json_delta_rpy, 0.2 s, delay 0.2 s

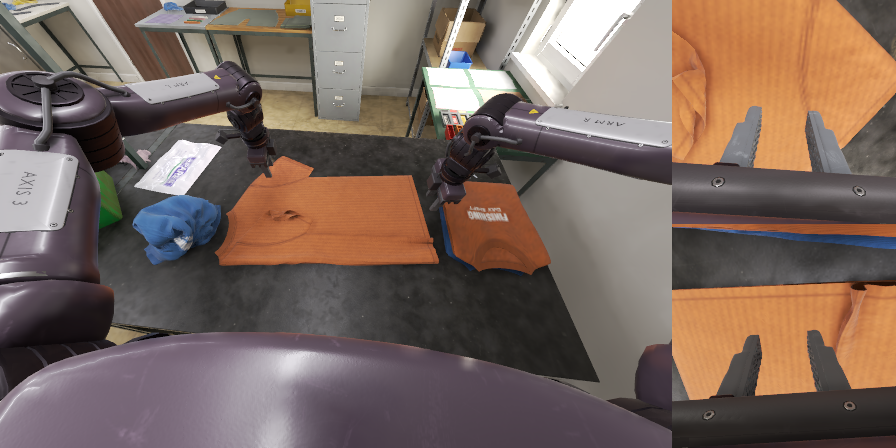R 573 -234 134, 17 2 -99, -98 -13 -17, 38. L 653 281 137, 17 2 -99, 98 13 17, 37. Base. Head 6 56. Camera 121 6 643, 55 6 -83, 10 -99 0

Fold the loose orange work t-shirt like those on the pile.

{"right": {"position": {"x": 1.1, "y": 0.0, "z": -0.6}}, "left": {"position": {"x": 1.6, "y": 0.0, "z": -0.9}}, "base": {"forward": 35.0, "left": 3.7, "turn_left": 0.9}}
